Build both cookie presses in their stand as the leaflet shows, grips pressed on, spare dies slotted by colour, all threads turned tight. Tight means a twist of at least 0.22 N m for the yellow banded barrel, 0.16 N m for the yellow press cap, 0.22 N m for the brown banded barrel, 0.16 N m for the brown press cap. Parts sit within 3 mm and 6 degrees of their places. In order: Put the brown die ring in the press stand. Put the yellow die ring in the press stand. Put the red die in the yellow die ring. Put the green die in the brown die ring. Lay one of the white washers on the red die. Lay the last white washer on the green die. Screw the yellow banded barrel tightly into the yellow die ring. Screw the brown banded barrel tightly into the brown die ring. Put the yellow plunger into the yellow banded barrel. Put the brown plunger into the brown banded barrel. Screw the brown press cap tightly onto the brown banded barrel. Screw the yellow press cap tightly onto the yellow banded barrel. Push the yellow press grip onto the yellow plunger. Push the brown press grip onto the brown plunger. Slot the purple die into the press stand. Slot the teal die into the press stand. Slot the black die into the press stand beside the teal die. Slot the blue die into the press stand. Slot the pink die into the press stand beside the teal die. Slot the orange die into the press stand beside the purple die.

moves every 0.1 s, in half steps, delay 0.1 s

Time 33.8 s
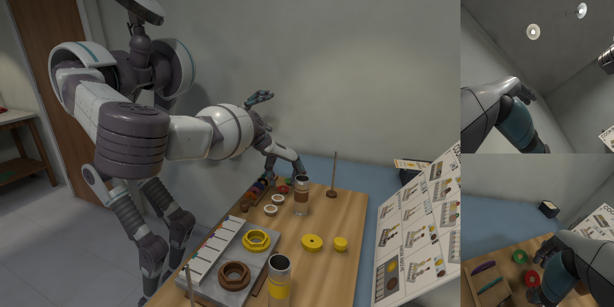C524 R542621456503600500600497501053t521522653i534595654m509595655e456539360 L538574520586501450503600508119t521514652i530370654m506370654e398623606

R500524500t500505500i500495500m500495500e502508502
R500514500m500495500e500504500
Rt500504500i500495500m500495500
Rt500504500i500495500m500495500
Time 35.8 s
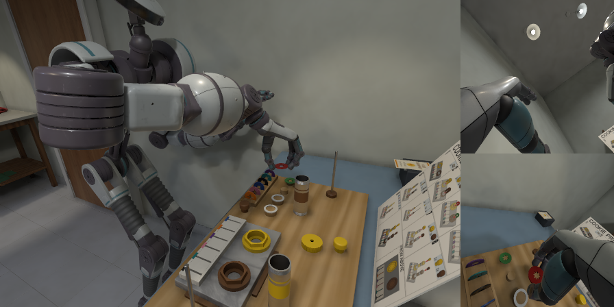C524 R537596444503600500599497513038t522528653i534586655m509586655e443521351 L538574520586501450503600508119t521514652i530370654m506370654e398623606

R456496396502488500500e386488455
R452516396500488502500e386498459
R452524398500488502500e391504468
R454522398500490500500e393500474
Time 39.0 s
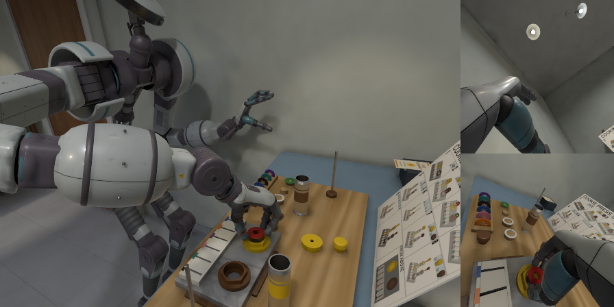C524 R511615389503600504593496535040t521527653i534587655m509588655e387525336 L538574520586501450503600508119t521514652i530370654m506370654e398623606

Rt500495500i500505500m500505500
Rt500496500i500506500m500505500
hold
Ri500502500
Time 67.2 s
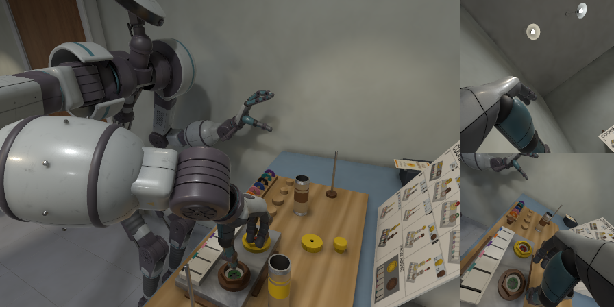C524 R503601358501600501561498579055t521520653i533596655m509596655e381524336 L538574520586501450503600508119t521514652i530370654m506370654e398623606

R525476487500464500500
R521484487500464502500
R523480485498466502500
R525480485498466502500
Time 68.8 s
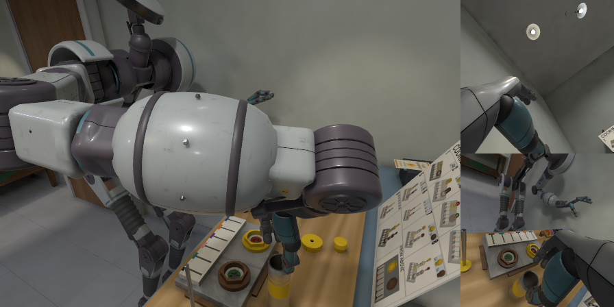C524 R519592347500600501481500598055t521520653i533596655m509596655e422523342 L538574520586501450503600508119t521514652i530370654m506370654e397622606

R500516500
R500530498e504506500
R498542498e504508500
R500540500
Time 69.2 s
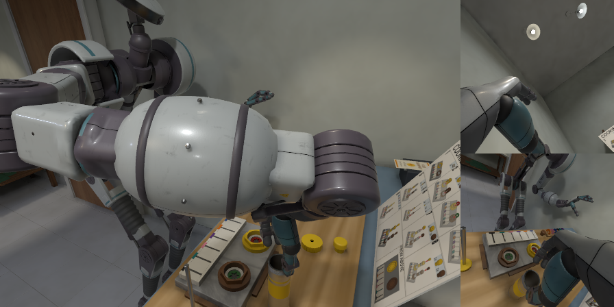C524 R519595348500600500481500598055t521520653i533596655m509596655e423524342 L538574520586501450503600508119t521514652i530370654m506370654e397622606

R500536500
R500532500t500503500i500498500m500498500
R500520500t500506500i500494500m500495500
R500512500t500506500m500495500
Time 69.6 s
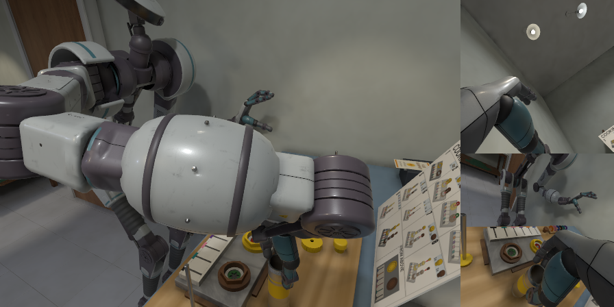C524 R519603347500600500481500598054t521521653i533596655m509595655e424527342 L538574520586501450503600508119t521514652i530370654m506370654e398623606

Rt500505500i500494500m500495500
Rt500505500i500494500m500495500
Ri500494500m500495500
Rt500500499i500494500m500494500
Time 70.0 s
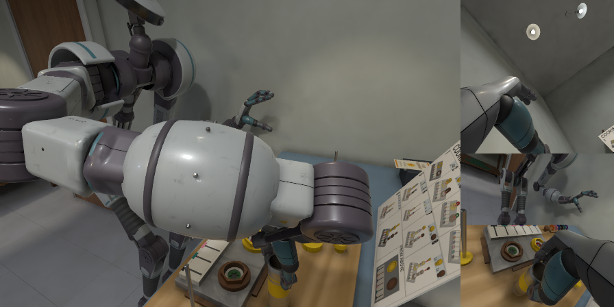C524 R519604347500600500481500598041t521527654i533588655m509589655e424528342 L538574520586501450503600508119t521514652i530370654m506370654e398623606

Rt500499500i500499500m500495500
Rm500494500
Rt501506499i500496499m500499499
Rt501514497i499492498m500497498
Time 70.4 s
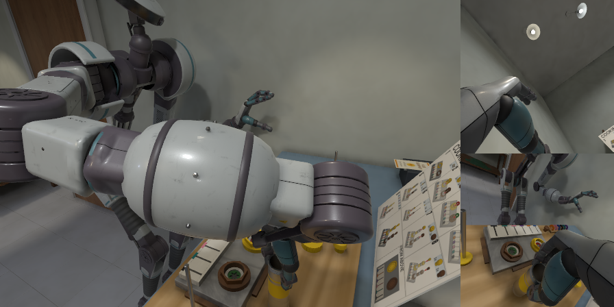C524 R519604348500600500481500598039t521525654i534586655m509583655e424528342 L538574520586501450503600508119t521514652i530370654m506370654e398623606

hold
Rt501514497m500495498
R498498502t501514498i499492498m500494498
R498484508500494500500
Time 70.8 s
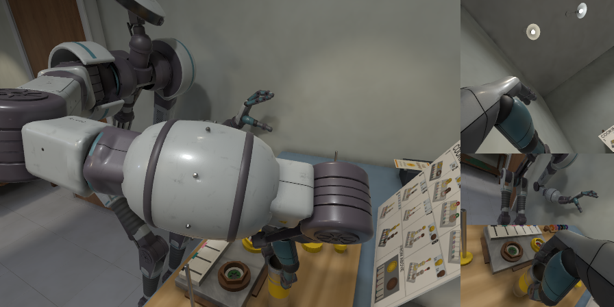C524 R519604347500600500481500598036t521528653i534584655m509584654e424528342 L538574520586501450503600508119t521514652i530370654m506370654e398623606

R497468518500486500500t502515497i499491498
R495460536500474500500t502516497
R490464554500466500500t502517497i499490498m500493498e512478502
R489468564500462502500t502519496m500492497e514474507
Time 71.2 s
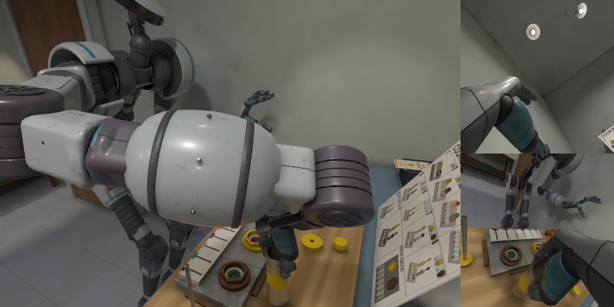C524 R518599351501600500472500596036t521528653i534584655m509584654e424526342 L538574520586501450503600508119t521514652i530370654m506370654e398623606

R487470566500462502500i499489497e518476507
R489472564500462500500
R487482562500464502500t503519496i498489497
R490478558500466502500
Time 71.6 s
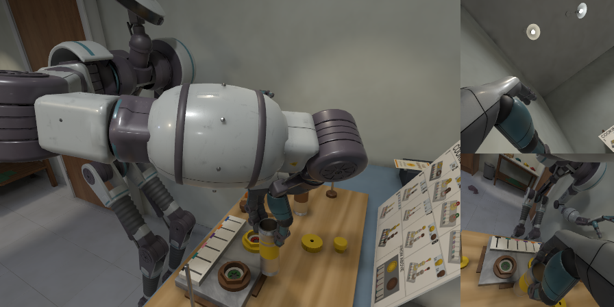C524 R516594364501600500447501585035t521528653i534584655m509583654e426521343 L538574520586501450503600508119t521514652i530370654m506370654e397622606

R490478560502466502500
R487478564502464500500e522484509
R487480568502462500500
R487482566500462500500
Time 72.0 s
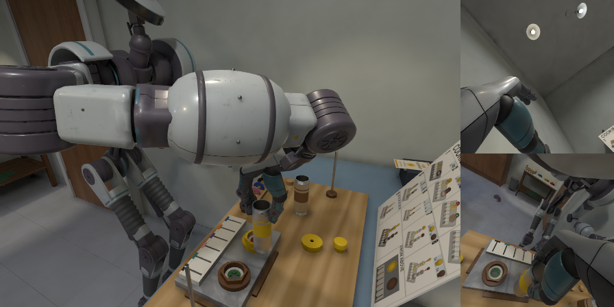C524 R513589377500600500428500569035t521528653i534584655m509583654e430519345 L538574520586501450503600508119t521514652i530370654m506370654e398623606

R487492562500466502500
R492508542500476502500
R497524520500488502500e512508504
R500522504e506504502
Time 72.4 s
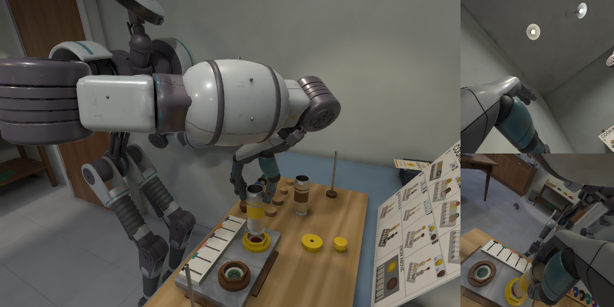C524 R511588389500600500414500550035t521528653i534584655m509583654e434518347 L538574520586501450503600508119t521514652i530370654m506370654e397622606

R500508500502500500500
hold
hold
R500508498
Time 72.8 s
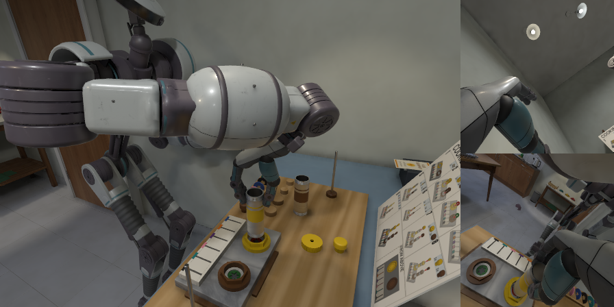C524 R511591389500600500413500549035t521528653i534584655m509583654e435518347 L538574520586501450503600508119t521514652i530370654m506370654e398623606

R500516494
R500514494
hold
hold
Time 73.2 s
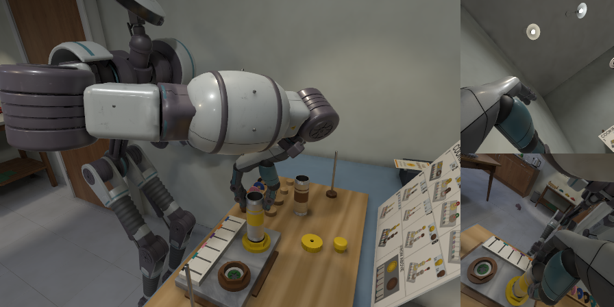C524 R511593388500600500413500549035t521528653i534584655m509583654e435520347 L538574520586501450503600508119t521514652i530370654m506370654e398623606

hold
hold
R502506500
R502512500
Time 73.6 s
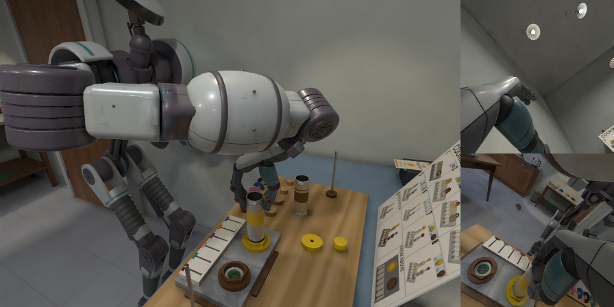C524 R511593389500600500413500549035t521528653i534584655m509583654e435520347 L538574520586501450503600508119t521514652i530370654m506370654e398623606

R502514504
R502512506
R500506506
hold
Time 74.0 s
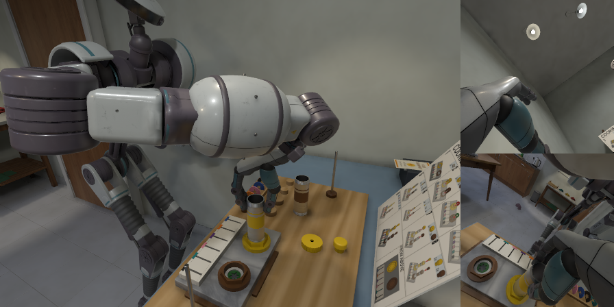C524 R511595389500600500413500549035t521528653i534584655m509583654e436521347 L538574520586501450503600508119t521514652i530370654m506370654e398623606

hold
hold
R500502500500544500500e476502489
R500502500500586500500e443504476
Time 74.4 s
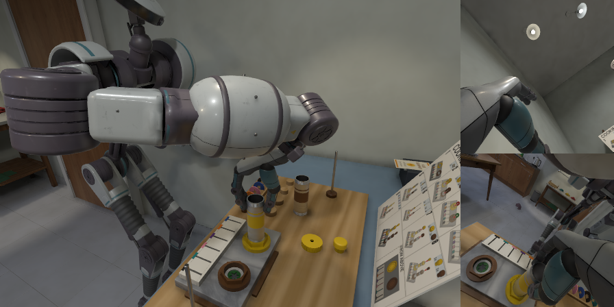C524 R511595390500600500414500550035t521528653i534584655m509583654e436521347 L538574520586501450503600508119t521514652i530370654m506370654e398623606

R498504496500608500500
R498504496500608498500t504520496m499493498e403508466
R500502498502606498500e401500470
R500502498502604498500
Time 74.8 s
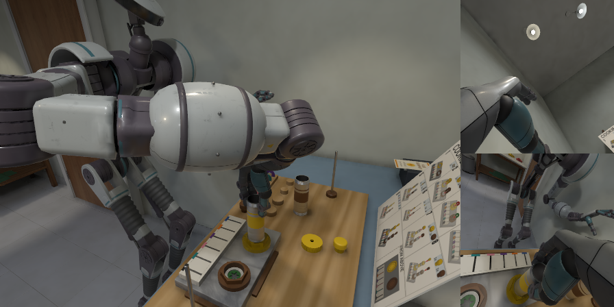C524 R511595389500600499470501595035t521528653i534584655m509583654e422522342 L538574520586501450503600508119t521514652i530370654m506370654e398623606

R500502498502598498500e397496478
R498504498502594496500
R498502498500588496500e410488488
R498502498500584498500
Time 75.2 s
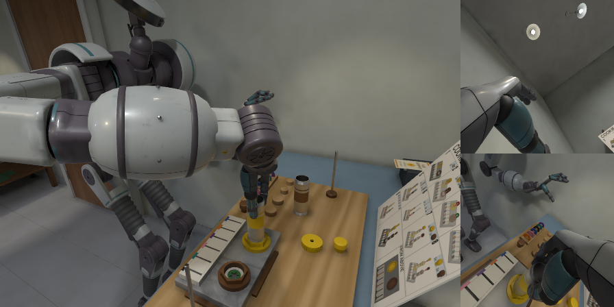C524 R511595389499600499537501593035t521528653i534584655m508583654e403521337 L538574520586501450504600508119t521514652i530370654m506370654e398623606

R500502498500578498500e438476497
R498504498502574498500 Le498500498
R498502498500568496500e458474500
R498504500500564498500
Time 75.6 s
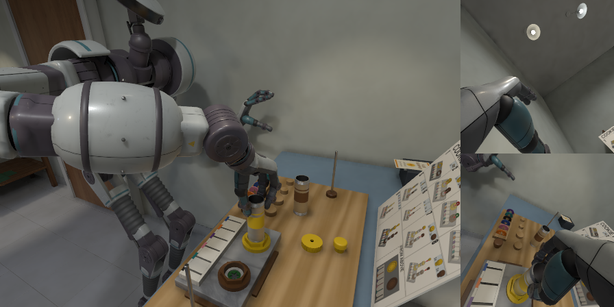C524 R511595389499600500579501561035t521528653i534584655m508583654e390516337 L538574520586501450503600508119t521514652i530370654m506370654e397622606

R498502500498562498500
R498502500498562498500
R498502500498560498500e492496500
R498502500500560498500
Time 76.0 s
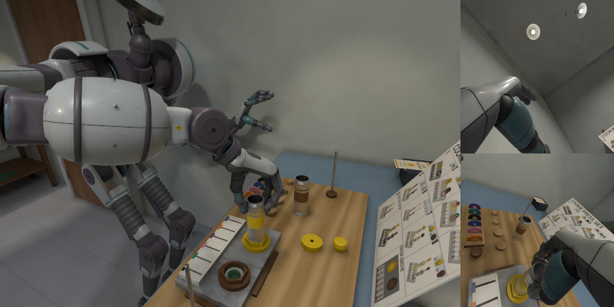C524 R511595389500600500597500522035t521528653i534584655m508583654e386513337 L538574520586501450503600508119t521514652i530370654m506370654e397623606

R500502500500560500500
R500502498498562500500e524504499
R500502500498564500500
R500500502498564500500
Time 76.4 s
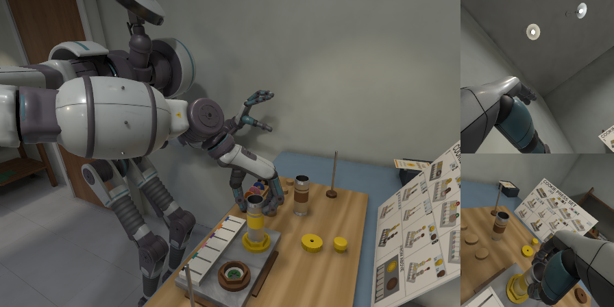C524 R511595388500600501598500480035t522529653i534584655m508583654e387514337 L538574520586501450503600508119t521514652i530370654m506370654e397623606

R500500500498568500500e558494502
R500502500498570500500
R500500502498574500500
R500500502498578500500e593494516
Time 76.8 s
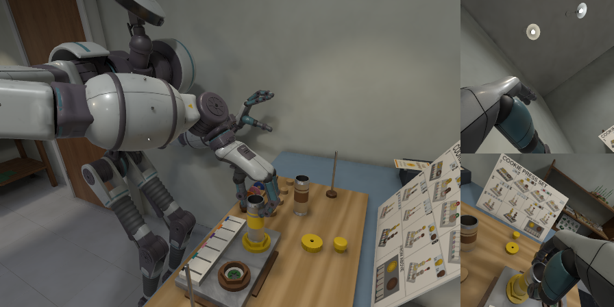C524 R511596388500600501578500437035t522529653i534584655m508583654e398514337 L538574520586501450503600508119t521514652i530370654m506370654e398623606

R500500502498584500500
R500500502498590502500e607494524
R500502502498594502500
R500500504498598502500e609494536
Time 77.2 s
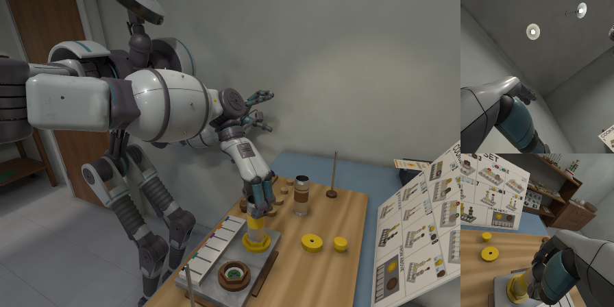C524 R510596389501600501529501404035t522529653i534584655m508583654e416514341 L538574520586501450503600508119t521514652i530370654m506370654e397622606

R500500504498602504500e608450546
R500500502498602504500e600424554 Le500498504
R502498502498570502500
R502498500498530502500e527480517
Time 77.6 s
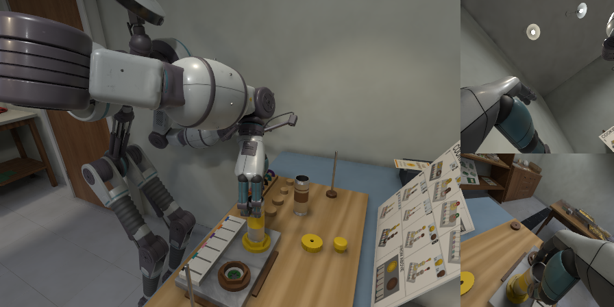C524 R511596389501600500461501408035t522529653i534585655m508583654e435506349 L538574520587501450503600508119t521514652i530370654m506370654e397623606

R498498498500506502500
hold
R500500500t502518496
Rt501509498i499495499m500497499
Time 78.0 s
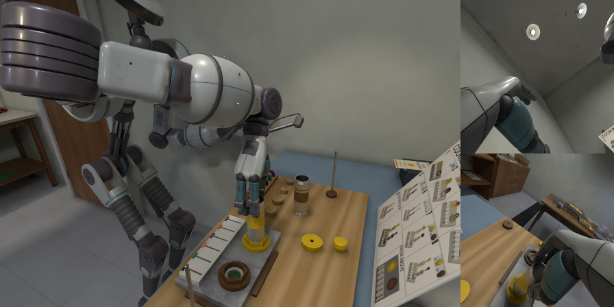C524 R510596389500600500456500410035t522529653i534584655m508583654e439504351 L538574520586501450503600508119t521514652i530370654m506370654e398623606

R500500500500498500500t501500500i500501500m500500499
Rt500499500m500501500
hold
Rt500499500i500501500m500501500
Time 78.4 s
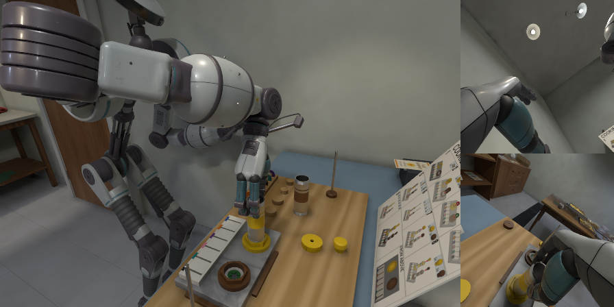C524 R510596389500600500457500410039t522527653i534586655m508585654e438504351 L538574520586501450503600508119t521514652i530370654m506370654e398623606

R502500498t500499500m500502500
R504500498500472500500t500495500i500506500m500506500
R502500498500428502500m500507500e459482484
R500500500500398500500t500498500
R498498500500386500500e405482466
